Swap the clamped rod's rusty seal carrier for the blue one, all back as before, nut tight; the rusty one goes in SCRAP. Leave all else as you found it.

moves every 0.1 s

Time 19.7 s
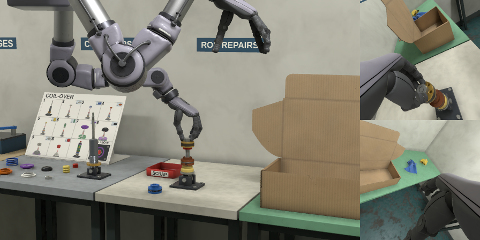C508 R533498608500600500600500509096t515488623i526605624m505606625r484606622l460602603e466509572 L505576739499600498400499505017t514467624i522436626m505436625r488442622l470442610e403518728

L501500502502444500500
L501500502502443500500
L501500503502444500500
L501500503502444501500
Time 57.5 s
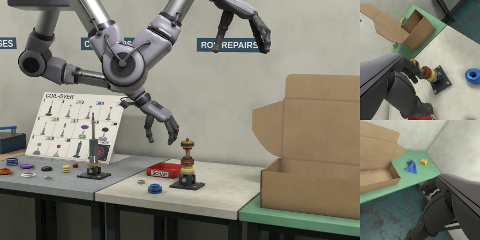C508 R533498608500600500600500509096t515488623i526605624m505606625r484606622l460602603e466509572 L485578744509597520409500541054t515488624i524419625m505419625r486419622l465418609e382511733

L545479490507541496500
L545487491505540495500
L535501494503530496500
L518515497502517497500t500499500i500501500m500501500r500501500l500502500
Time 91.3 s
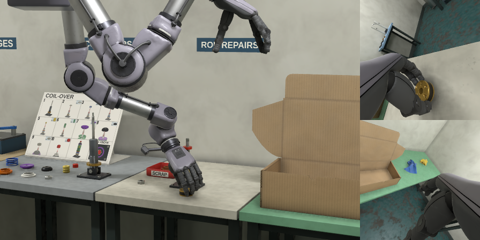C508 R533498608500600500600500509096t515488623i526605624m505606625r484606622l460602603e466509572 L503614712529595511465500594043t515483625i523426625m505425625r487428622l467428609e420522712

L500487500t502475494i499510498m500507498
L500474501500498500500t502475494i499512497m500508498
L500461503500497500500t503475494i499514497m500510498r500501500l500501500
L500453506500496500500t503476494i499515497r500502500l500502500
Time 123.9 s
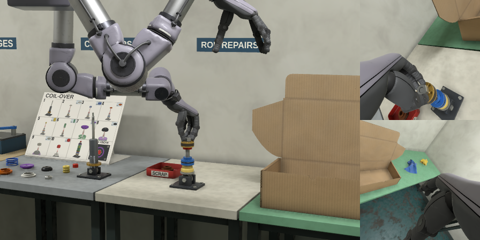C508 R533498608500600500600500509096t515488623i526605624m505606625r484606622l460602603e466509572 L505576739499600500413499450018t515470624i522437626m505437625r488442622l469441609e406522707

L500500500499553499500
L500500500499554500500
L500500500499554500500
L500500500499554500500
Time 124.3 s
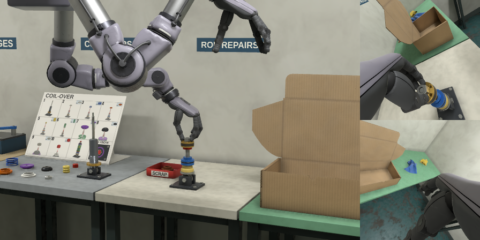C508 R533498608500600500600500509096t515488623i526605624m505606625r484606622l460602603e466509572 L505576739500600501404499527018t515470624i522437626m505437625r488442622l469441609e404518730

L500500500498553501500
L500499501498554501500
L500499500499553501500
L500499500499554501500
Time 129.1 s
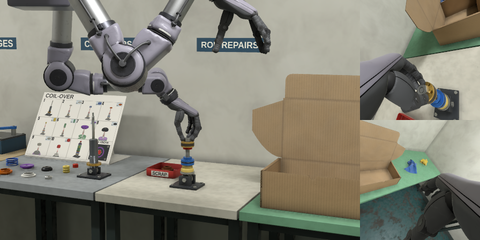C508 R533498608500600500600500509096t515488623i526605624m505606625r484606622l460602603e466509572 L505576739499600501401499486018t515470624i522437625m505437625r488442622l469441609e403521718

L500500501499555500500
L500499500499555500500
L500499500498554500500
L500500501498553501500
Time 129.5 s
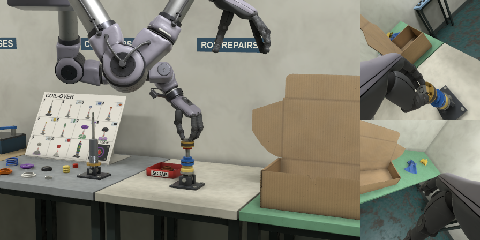C508 R533498608500600500600500509096t515488623i526605624m505606625r484606622l460602603e466509572 L505576739500600502422499562018t515470624i522437625m505437625r488442622l469441609e410515738

L500499501498553501500
L500499500499555501500
L500499500499554501500t501486496i499509498m500504499
L500499500499554501500t500495499i500503500m500502500
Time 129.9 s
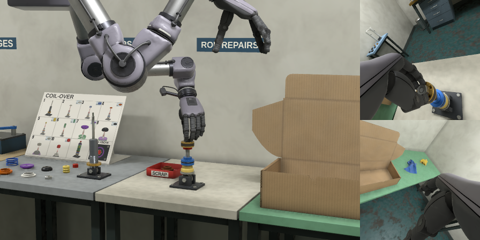C508 R533498608500600500600500509096t515488623i526605624m505606625r484606622l460602603e466509572 L505576740501600501490499600018t515469624i522436625m505437625r488442622l469441609e431513739

L500499500499546501500t500501500i500500499m500500499
L500499500499508502500i500500499m500500499r500499500l500499500
L499500500500467502500t500501500i500500499m500499500r500498500l500498500
L497501501500448501500i500499500m500498500
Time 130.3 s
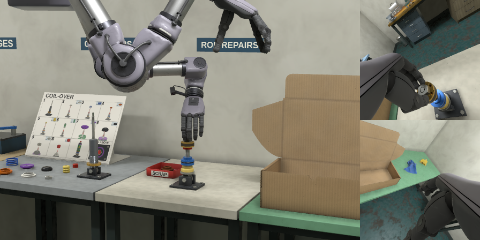C508 R533498608500600500600500509096t515488623i526605624m505606625r484606622l460602603e466509572 L506576740500600501505499600021t515472624i522435625m505436625r488441622l469440609e436513737

L499500499500444500500t500503499i500497500m500496500r500496500l499496500
L500500499499443500500t500504500i500496501m500495500r500496500l499496500
L500500499499443499500i500496500
L500500499499442499500i500498500m500498500r500498500
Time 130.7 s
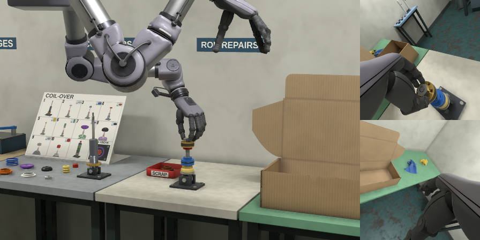C508 R533498608500600500600500509096t515488623i526605624m505606625r484606622l460602603e466509572 L505576740499600501429499571029t514475624i522431625m505431625r488437622l468436609e413515740

L500500498499443499500
L501500498500443499500r500498500l500498500
L501500498500443500500i500501500r499494500l499495500
L501500499500443500500l499494500
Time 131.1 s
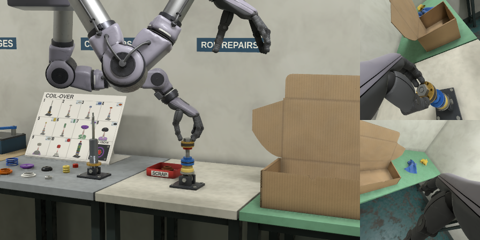C508 R533498608500600500600500509096t515488623i526605624m505606625r484606622l460602603e466509572 L505576739499600499400499496031t514476624i523430625m505430625r488434622l468434609e403520722

L501500500501446499500
L501500499501466499500i500499500
hold
hold
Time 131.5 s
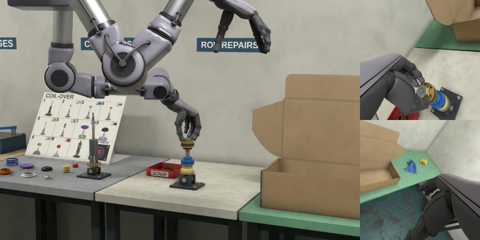C508 R533498608500600500600500509096t515488623i526605624m505606625r484606622l460602603e466509572 L506576739500600500415500447031t514476624i523430625m505430625r487430622l467429609e406522707

hold
hold
hold
L500500500500501500500t501497500i500502500m500503500r500503500l501503500
L500500499500502500500t501493500i499506500m500506500r501507500l501507500
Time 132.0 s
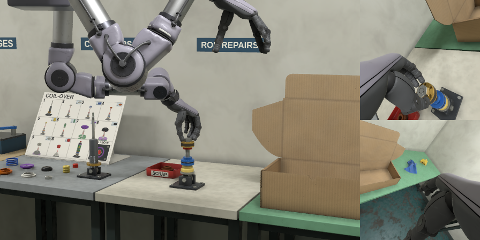C508 R533498608500600500600500509096t515488623i526605624m505606625r484606622l460602603e466509572 L506576739500600500414500448028t515474624i522431625m505432625r487431622l467431609e406522707

L500500500500503500500t500490500i499509500m500509500r501510500l502510500
L500500500500504500500t500496500i499510500m500509500r500505500l501505500
L500500500500504500500t501492497i500501499m500499499r500501500l500501500
L500500500500503500500t502478492i500506497m500501498
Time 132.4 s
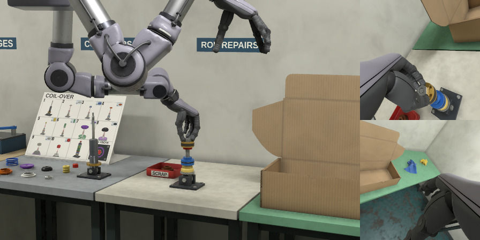C508 R533498608500600500600500509096t515488623i526605624m505606625r484606622l460602603e466509572 L506576739500600500412500453020t515472624i522436625m505436625r488438622l469437609e405522708

L500500500500503500500t504466485i499511494m500504496
L501499501500505500500t503466485i499515494m500508497
L502499501500512500500i499516494m500509496
L501499502501519500500t503468486i499518494m500512496r500502500l500502500
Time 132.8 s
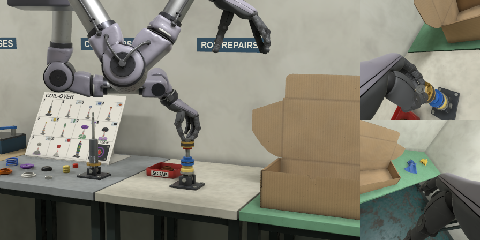C508 R533498608500600500600500509096t515488623i526605624m505606625r484606622l460602603e466509572 L505576738500600500407499464016t516467623i522437624m505435624r488437622l469437609e404522710

L501499502500523500500t503468485m500513496
L501499502500524500500
L501499502500524499500
L501499502500524499500
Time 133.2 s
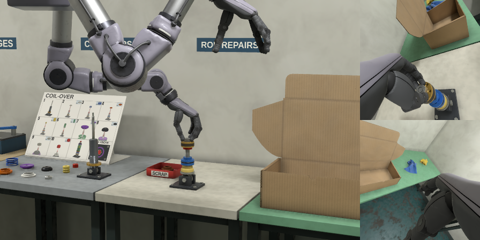C508 R533498608500600500600500509096t515488623i526605624m505606625r484606622l460602603e466509572 L505576739500600500400500499016t516467623i522437624m505435625r488439622l469439609e403520720

L501499502500524500500
L502499502500524500500
L502499502499524500500
L502499501499523500500
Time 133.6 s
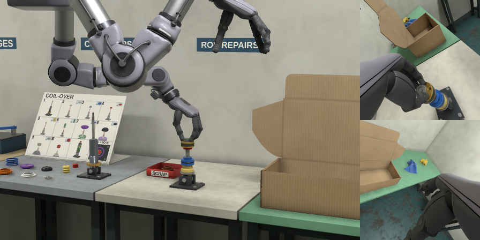C508 R533498608500600500600500509096t515488623i526605624m505606625r484606622l460602603e466509572 L505576739500600500405500532016t517467623i522437624m505436625r488439622l469439609e404518730

L502499501500518500500
L502499501500512500500
L502499500500509500500
L501499500500509500500t499468485m500511495
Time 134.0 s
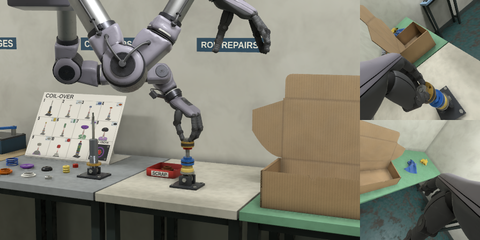C508 R533498608500600500600500509096t515488623i526605624m505606625r484606622l460602603e466509572 L505576739500600500412499548016t519467623i522437625m505436625r488439622l469439609e407516735

L501499500500509499500
L501499500499508500500
L502499500499508500500t497468485
L502499500500509500500
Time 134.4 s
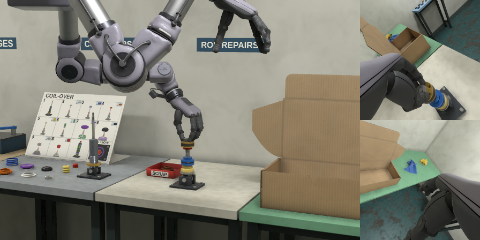C508 R533498608500600500600500509096t515488623i526605624m505606625r484606622l460602603e466509572 L505576739500600500418500558016t519467623i522437625m505436625r488439622l469439609e409515738

L502499500500509500500
L502499500500509500500
L501499500500509500500
L501500500500497500500
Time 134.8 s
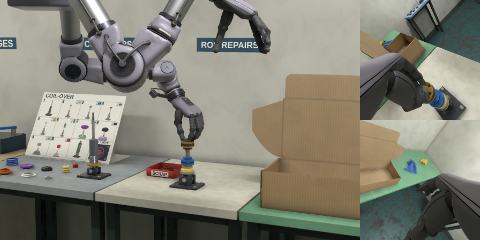C508 R533498608500600500600500509096t515488623i526605624m505606625r484606622l460602603e466509572 L505576739500600500424500565016t519467623i522437625m505436625r488439622l469439609e411515739

Lt495469485m500512495
hold
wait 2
L501500500500500500500
hold
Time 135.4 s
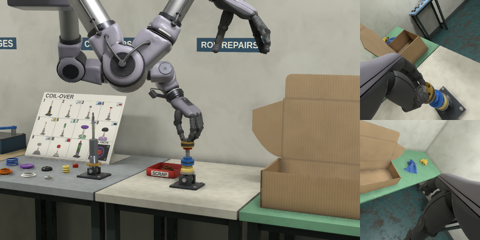C508 R533498608500600500600500509096t515488623i526605624m505606625r484606622l460602603e466509572 L505576739500600500420500560016t517467623i522437625m505435625r488439622l469439609e409515739

hold
hold
L501500500500499500500t497481493i499510497m500508497
L502500500500497500500t499497499i500502499m500501499
L502500500500496500500t500501500i500499500m500499500r500499500
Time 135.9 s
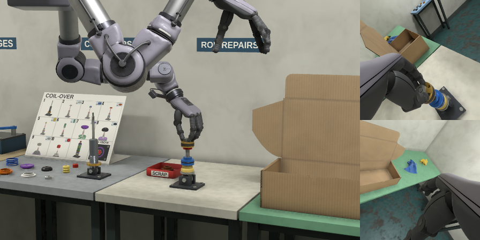C508 R533498608500600500600500509096t515488623i526605624m505606625r484606622l460602603e466509572 L505576739500600500418500558017t517468624i522437625m505435625r488439622l469439609e409515738

L501500501500495500500l500499500
L501500501500494500500t500500499i500499500m500499500r500498500l500498500
L501498500501495500500m500499500
L500488500501497499500t499502500i500496500m500496500r500496500l499496500
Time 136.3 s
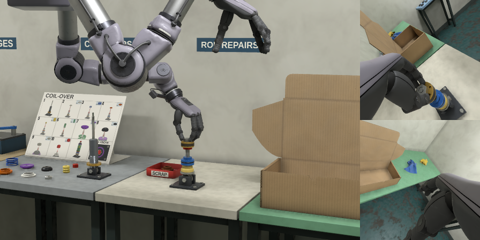C508 R533498608500600500600500509096t515488623i526605624m505606625r484606622l460602603e466509572 L505576739500600500414500551021t518470623i522435625m505434625r488438622l469437609e408516737

L497477499501498496500t498508500i501492500m500493500r499490500l498491500
L489468497503498492500t498512501i501489500m500490500r499488500l498489500
L480464492505498488500t499514501i501488501m500489501r499487500l497487500
L471467489505499486500t499509501r499491500l498491500
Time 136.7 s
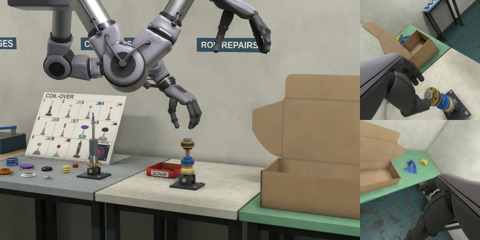C508 R533498608500600500600500509096t515488623i526605624m505606625r484606622l460602603e466509572 L501563738511599505413507549042t515481624i523424625m505423625r487425622l466425610e396512741

L467472486505499486500i500497500m500497500
L470484488504498489500
L477493490503498492500
L488499495502500495500
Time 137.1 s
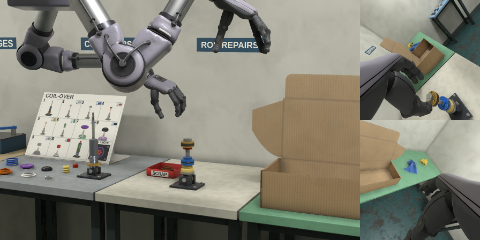C508 R533498608500600500600500509096t515488623i526605624m505606625r484606622l460602603e466509572 L489555733527596511414519548050t515486625i523421625m505421625r486420622l465420610e376505740

L496500498
L500500500500500500500
hold
hold
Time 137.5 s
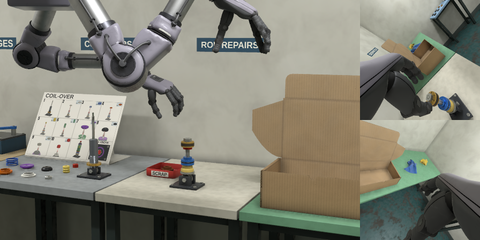C508 R533498608500600500600500509096t515488623i526605624m505606625r484606622l460602603e466509572 L489555733529595512415520548050t515486625i523421625m505421625r486420622l465420610e375504739

hold
hold
hold
hold
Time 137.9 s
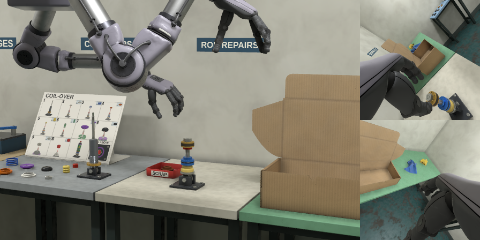C508 R533498608500600500600500509096t515488623i526605624m505606625r484606622l460602603e466509572 L489555733529595512415520548050t515486625i523421625m505421625r486420622l465420610e375504739

hold
hold
hold
hold
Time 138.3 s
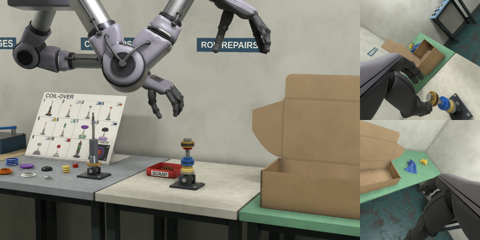C508 R533498608500600500600500509096t515488623i526605624m505606625r484606622l460602603e466509572 L489555733529595512415520548050t515486625i523421625m505421625r486420622l465420610e375504739

done
